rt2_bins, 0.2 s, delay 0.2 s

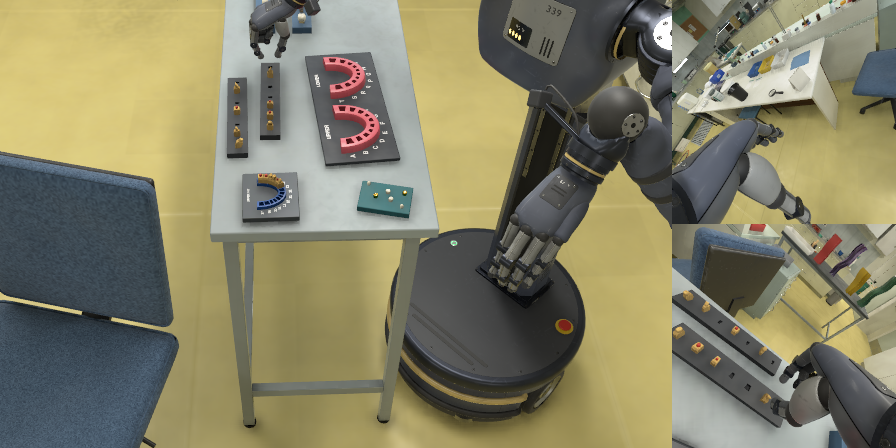R 300 -536 85, 0 0 -100, 81 -58 0, 12, tips 14 28 124, 15 66 126, 6 44 74, -10 40 66, -21 39 60. L 533 298 334, 0 0 -100, -100 0 0, 96, tips 15 12 123, 21 -106 124, 4 -106 125, -13 -107 122, -28 -104 102. Base. Camera 1223 611 1178, -47 -46 -75, -73 69 3

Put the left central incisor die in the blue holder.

0 127 128 120 129 128 123 224 128 128 128 128 128 128 128 128 128 128 128 128 128 128 128 128 128 128 128 128 128 0 128 128 128 128 128 128 128 128 128 128 128 128 128 128 128 128 128 128
